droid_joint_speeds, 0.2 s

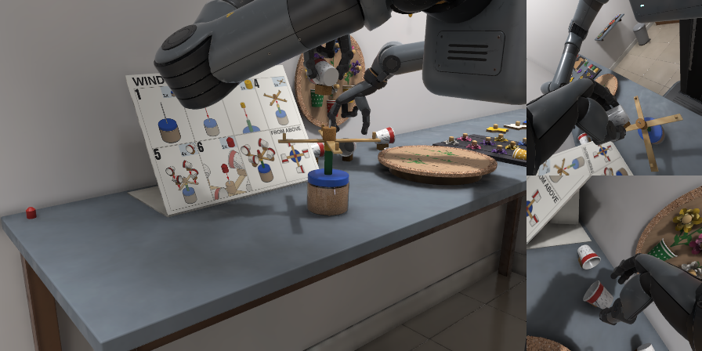R joints 45 62 -57 94 65 -43 12, 649 -237 88, 0 -1 -100, 86 51 -1, 64, tips 16 6 123, 27 87 125, 6 87 124, -13 40 66. L joints 38 50 -22 132 100 -93 -27, 396 74 276, -2 4 -100, 25 97 4, 36, tips 16 -20 123, 26 -72 125, 6 -73 124, -13 -41 60. Torso joints 669. Base. Camera -357 727 360, 80 -54 -28, -56 -83 -1

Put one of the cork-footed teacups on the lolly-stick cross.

[0.00, 0.00, 0.00, 0.00, -0.01, 0.00, 0.01, 0.34, 0.000, 0.000, 0.000, 0.000, 0.000, 0.000, 0.000, 0.000, 0.000, 0.000, 0.000, 0.000, 0.22, -0.44, -0.62, 0.18, -0.04, -0.05, -0.32, 0.78, 0.000, 0.000, 0.000, 0.000, 0.000, 0.000, 0.000, 0.000, 0.000, 0.000, 0.000, 0.000, 0.000, 0.000, 0.000, 0.00]
